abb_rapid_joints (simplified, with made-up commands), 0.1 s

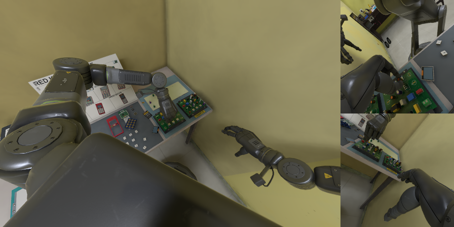R joints -66 131 16 134 -42 -33 127, 330 -148 905, 19 23 -95, 63 72 30, 96, tips 15 -12 123, 21 106 124, 4 106 125, -13 107 122, -28 104 102. L joints 72 54 -95 105 112 -66 -87, 325 183 871, 1 0 -100, 59 80 0, 1, tips 15 -35 124, 16 -57 126, 7 -45 62, -10 -43 56, -22 -41 51. Torso joints 346. Base. Head 26 57. Camera 59 30 1423, 48 24 -85, 44 -90 0
T_ROB_R: MoveAbsJ [-66.2,130.7,16.5,133.9,-42.0,-32.7,126.7], v10, fine, tool0;
T_ROB_R: g_MoveTo 96.0;
T_ROB_R: Set_thumb [14.9,-12.0,123.1];
T_ROB_R: Set_index [21.1,105.7,124.2];
T_ROB_R: Set_middle [4.0,106.3,125.3];
T_ROB_R: Set_ring [-12.5,106.7,121.6];
T_ROB_R: Set_little [-28.1,104.4,102.2];
T_ROB_L: MoveAbsJ [72.1,54.4,-95.4,104.7,112.5,-66.5,-87.1], v10, fine, tool0;
T_ROB_L: g_MoveTo 0.6;
T_ROB_L: Set_thumb [15.4,-35.5,124.3];
T_ROB_L: Set_index [16.0,-57.0,125.5];
T_ROB_L: Set_middle [6.6,-45.2,62.2];
T_ROB_L: Set_ring [-9.7,-43.0,55.8];
T_ROB_L: Set_little [-21.7,-41.4,51.0];
Set_torso [345.7];
Set_base [0.0,0.0,0.0];
Set_head [25.8,57.2];

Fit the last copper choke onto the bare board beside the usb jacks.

T_ROB_R: MoveAbsJ [-66.5,130.7,16.6,133.8,-42.1,-32.8,126.7], v20, fine, tool0;
T_ROB_L: MoveAbsJ [70.1,53.2,-96.5,106.1,110.4,-68.1,-91.1], v300, fine, tool0;
T_ROB_L: g_MoveTo 0.0;
T_ROB_L: Set_thumb [16.4,-46.5,121.0];
T_ROB_L: Set_index [17.9,-45.7,121.5];
T_ROB_L: Set_middle [6.5,-45.2,62.6];
T_ROB_L: Set_ring [-9.9,-42.4,56.1];
T_ROB_L: Set_little [-21.3,-41.3,51.2];
Set_torso [346.7];
Set_base [-0.1,0.0,0.0];
